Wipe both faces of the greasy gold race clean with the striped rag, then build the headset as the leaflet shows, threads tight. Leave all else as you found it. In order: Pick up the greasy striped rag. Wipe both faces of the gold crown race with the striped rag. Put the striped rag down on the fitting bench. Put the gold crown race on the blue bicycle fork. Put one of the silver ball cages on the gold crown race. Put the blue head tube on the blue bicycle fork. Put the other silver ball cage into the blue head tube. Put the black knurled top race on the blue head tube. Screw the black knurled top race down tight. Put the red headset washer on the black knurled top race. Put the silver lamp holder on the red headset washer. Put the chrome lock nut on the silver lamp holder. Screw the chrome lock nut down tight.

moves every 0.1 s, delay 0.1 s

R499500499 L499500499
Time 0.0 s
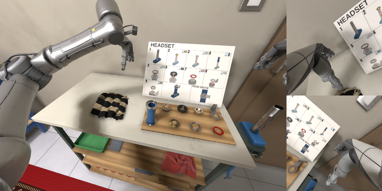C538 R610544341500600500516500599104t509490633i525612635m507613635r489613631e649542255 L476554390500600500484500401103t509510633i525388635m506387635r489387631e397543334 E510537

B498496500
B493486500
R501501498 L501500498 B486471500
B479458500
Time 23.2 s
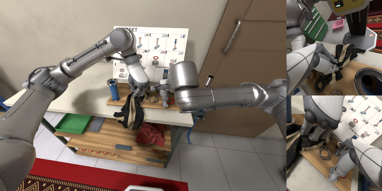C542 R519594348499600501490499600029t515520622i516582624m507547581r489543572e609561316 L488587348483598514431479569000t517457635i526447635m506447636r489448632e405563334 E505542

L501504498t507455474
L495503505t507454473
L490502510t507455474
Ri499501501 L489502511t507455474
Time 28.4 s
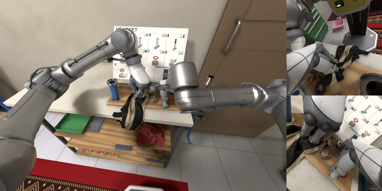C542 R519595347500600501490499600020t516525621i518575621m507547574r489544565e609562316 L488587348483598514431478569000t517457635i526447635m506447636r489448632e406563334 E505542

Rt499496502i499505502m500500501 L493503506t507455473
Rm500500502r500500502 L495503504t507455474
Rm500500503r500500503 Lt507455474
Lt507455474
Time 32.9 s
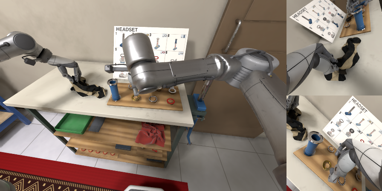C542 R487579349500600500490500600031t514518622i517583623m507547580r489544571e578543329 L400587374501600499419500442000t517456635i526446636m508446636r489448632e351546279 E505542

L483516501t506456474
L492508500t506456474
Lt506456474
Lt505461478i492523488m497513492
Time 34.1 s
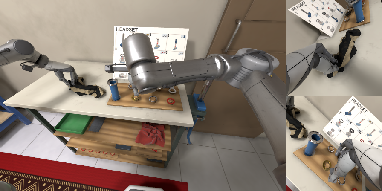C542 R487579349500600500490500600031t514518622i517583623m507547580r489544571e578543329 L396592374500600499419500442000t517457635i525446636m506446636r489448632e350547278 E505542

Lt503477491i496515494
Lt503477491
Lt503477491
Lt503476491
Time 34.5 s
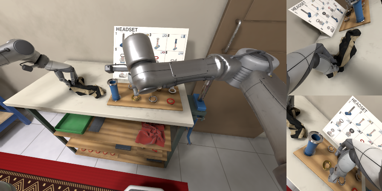C542 R487579349500600500490500600031t514518622i517583623m507547580r489544571e578543329 L396592374500600499419500442000t517457635i522444636m506446636r489448632e350547278 E505542

Lt503476491
Lt503476490
Lt503476490
Lt503476490
Lt503476491
Lt503476491
Lt503476490
Lt503476490
Lt503476490
Lt503476490
Lt503476491
Lt503476491
Lt503476490
Lt503476490
Lt503476490
Lt503476491
Lt503476491
Lt503476490
R507501499 L502494499t503476490
R518502498 L506483499t503476490
R533503497 L509473498t503476491e503489505
R545504496 L511468498t503476491e504489507
R552505495 L511467498t503476490
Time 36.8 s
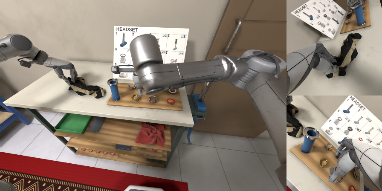C542 R494579349500600500490500600031t514518622i517583623m507547580r489544571e585544327 L398586374500600499419500442000t517457635i522445636m506446636r489448632e351544279 E505542

R554505495 L512467498t503476490
R547512495 L511468498t503476490
R535525496e535514481 L510472498t503476490
R520532498 L506480499t503476491
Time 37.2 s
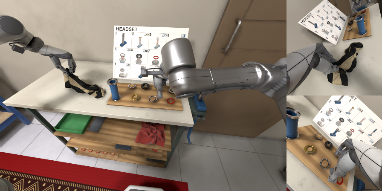C542 R515583347499600501490499600031t514518622i517583623m507547580r489544571e608549317 L402570374500600500419500442000t517457635i522445636m506446636r489448632e352540282 E505542

R509530499 L503491499t503476491
R502523499 Lt503476490
R500515499 Lt503476490
R500509499 Lt503476490
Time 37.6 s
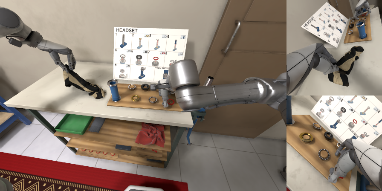C542 R519595347500600500490500600031t514518622i517583623m507547580r489544571e611556315 L403568374500600499419500442000t517457635i522444636m506446636r489448632e352540282 E505542

Lt503476490
L501500499t503476491
Ri499499501 Lt503476491
Lt503476491
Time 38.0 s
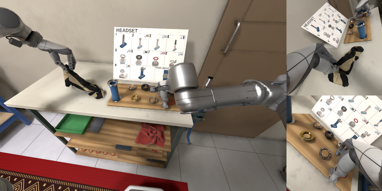C542 R519596347500600501490499600031t514518622i517583623m507547580r489544571e611557315 L403568374500600499419500442000t517457635i522445636m506446636r489448632e353540282 E505542

Rt500501501 Lt503476490
Ri500500502 Lt503476490
L501499499t503476490
R501506499t500501502 L504491497500503501500t503476490
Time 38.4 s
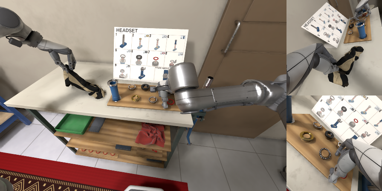C542 R519596348500600501490499600031t514518622i516583623m507547580r489544571e611557315 L403568374500600499419500442000t517457635i522445636m506446636r489448632e353540282 E505542

R501507499 L508480493500506501500t503476491
L514464488500510502500t503476491
Rt500501501 L520452484500514503500t503476491
L529446481500517502500t503472488i498518492m500509495
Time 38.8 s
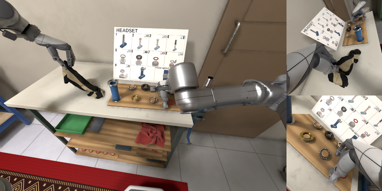C542 R519595348500600501490499600031t514518623i516583624m507547580r489544571e611557316 L407558371498600500413499450000t517457635i522444636m506446636r489448632e355537287 E505542

R501508499 L538447478500517502500t504468485i498521490m499510494
Ri499500501 L548453475499517501500t505464482i495523489m499512493
L556461473499515500500t505460479i491522489m499513493e522486529
L560469473499514499500t506457476i492525487m500514492e523486528
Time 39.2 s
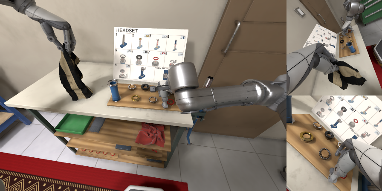C542 R519595348500600501490499600031t514518623i516583624m507547580r489544571e611557316 L423537362496600501404496472000t517456635i526446636m506446636r489448632e362532297 E505542

L563472473499514498500t506456474i491526486e526486529
Rt500502501 L565479472499515498500t506456474m501513492
L566486470499518500500t506457474
L564499467500522503500t506457474
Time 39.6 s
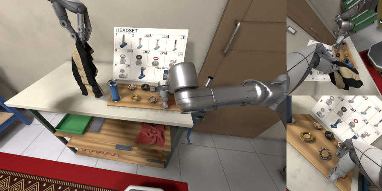C542 R519595348500600501490499600031t514518623i516583624m507547580r489544571e611557316 L448527351497600501400497492000t518455634i527446636m506447636r489448632e373527309 E505542

L562513464500527505500t506457475
Ri499501501 L557528463501530507500t506457475
L553538464501532508500t506458475
L546547471501529508500t506458475
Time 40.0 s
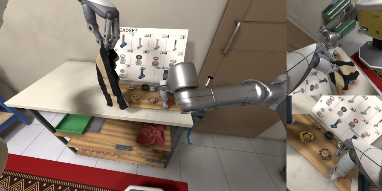C542 R519595348500600501490499599031t514518623i516583624m507547580r489544571e610557316 L469531339490599504404490525000t518454634i527446636m508446636r489448632e385528320 E505542

L540553480501525507500t506458475e539520526
L531556493501517505500t506457475e528525519
Ri500501501 L524556505501510502500t506457475
L518555514500504500500t506457475
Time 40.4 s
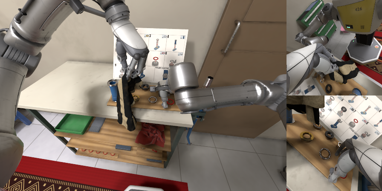C542 R518595348499600501490499599031t514518623i516583624m507547580r489544571e610557316 L486554331481598511421479557000t518455634i527446636m508445636r489448632e402539332 E505542

L515554518t506457475
L512553520500499500500t506457475
L511552521501498500500t506457475
L503542523501491499500t506457475
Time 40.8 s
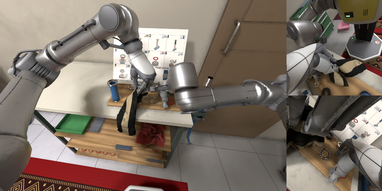C542 R519595347499600501490499600031t514518623i516583624m507547580r489544571e610557316 L492573338481598511422479559000t518455634i527446636m508445636r489448632e405550334 E505542

L493529525501483499500t506457474
L486517521501479499500t506457475
L487509515501480500500t506457475
L489506509501483500500t506459476
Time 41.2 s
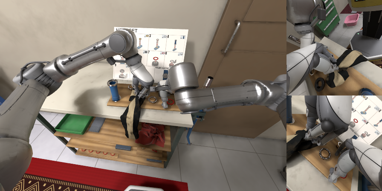C542 R519595347499600501490499600031t514518622i516583624m507547580r489544571e610557315 L491586346480598507412479543000t518455634i527446636m508445636r489448632e401558332 E505542

L491504506500486500500t504466482i492522489m498513493
L493503503500491500500t503473488i493518492m498510495
Ri499500501 Lt502479491i495514494m498509496
Lt502479491
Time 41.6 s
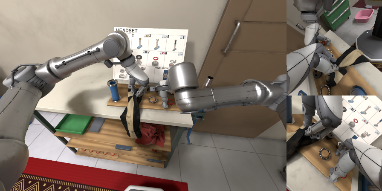C542 R519595348499600501490499600031t514519622i516583624m507547580r489544571e610557316 L487587349479598503406479525000t518455634i527446636m509445636r489448632e396558330 E505542

L500502500t502478491
Lt502478491
Lt502478491
Lt503473488i493515493m498510495
Lt504469486i492517492m498511494
Lt504465482i492520490m498512493
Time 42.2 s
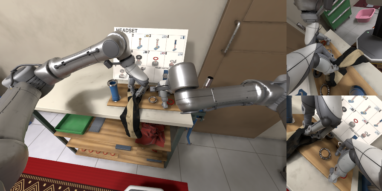C542 R519595348499600501490499599031t514519622i516583624m507547580r489544571e610557316 L487587349479598504405479525000t517456635i528447635m507446636r489448632e396558330 E505542

Lt505462480i491522489m499513493
Lt506459476i490525487m499515492
Lt506457475i491527486m501514492
Lt506457474i491528485
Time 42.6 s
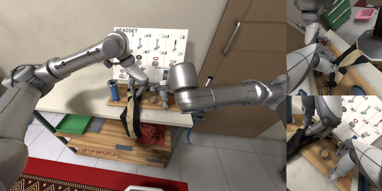C542 R519595348499600501490499599031t514519622i516583624m507547580r489544571e610557316 L487587349479598504405479525000t518455634i527445636m505447636r489448632e396558330 E505542

Lt506458474
Lt506458474
Lt506458475
Rt500501501 Lt506458475
Lt506458475
Lt506458475
Lt506458475
Lt506458475
Lt506458475
Lt506458475
Lt506458474
Lt506458474
Lt506458474
Lt506458475
Lt506458475
Lt506458475
Ri500500501 Lt506458474
Lt506458474
Lt506458474
Lt506458475
Lt506458475
Lt506458475
Lt506458475
L497502501t506458475
L492502503t506458475
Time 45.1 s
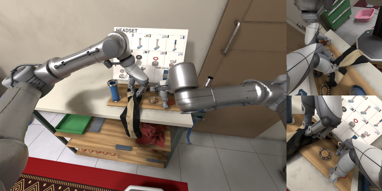C542 R519595348499600501490499600031t514518622i516583624m507547580r489544571e610557316 L487587349479598504405479525000t518454634i527444636m505446636r489448632e395558330 E505542

L492502504t506458475
L498501501t506458475
L507502498t506458475
L514502496t506458475
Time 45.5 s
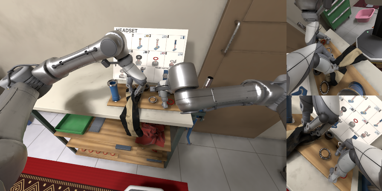C542 R519595348499600501490499600031t514518622i516583624m507547580r489544571e610557316 L484587350479598503405479525000t518454634i527444636m505446636r489448632e394558329 E505542

L514503496t505461478i491526487m500514492
L510504497t506460477i491527486
L502504499500500499500t504467483i492523489m500512494
L493503502t504467483
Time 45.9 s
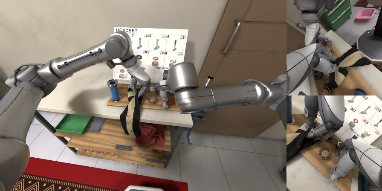C542 R519595348499600501490499600031t514518622i516583624m507547580r489544571e610557316 L489588349479598504406478525000t518454634i527445636m505447636r489448632e398558331 E505542

L487502504t505463480i491524488m501513493
L484502504t506460476i491527486m501513492
L489502503t506458475i490527486m502513492
L497501501t506458475
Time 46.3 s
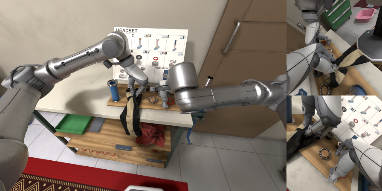C542 R519595348499600501490499600031t514519622i516583624m507547580r489544571e610557316 L485587350480598503405479525000t518454634i527445636m504447636r489449631e395559329 E505542

L507502498t506458475i490528485
L513502496t506458475m500514492
L514503496t506459475
L510504497t506459475
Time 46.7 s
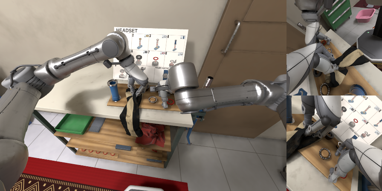C542 R519595348499600501490499600031t514518622i516583624m507547580r489544571e610557316 L488587349479598503405479525000t518454634i527445636m506446636r489448632e397559331 E505542

L502504499t506459475
L493503501t506459475
L487502503t506459475
Ri499500500 L484502504t506459475
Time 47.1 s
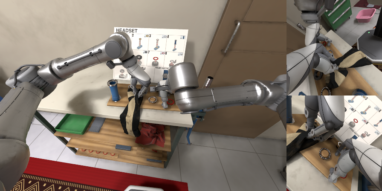C542 R519595348499600501490499600031t514518622i516583624m507547580r489544571e610557316 L488588349480598504405479525000t518454634i527445636m507446636r489448632e397559331 E505542

L489501503t506459475
L497501501t506459475
L507501498t506459475
L514502496t505462478i491525487m498514492
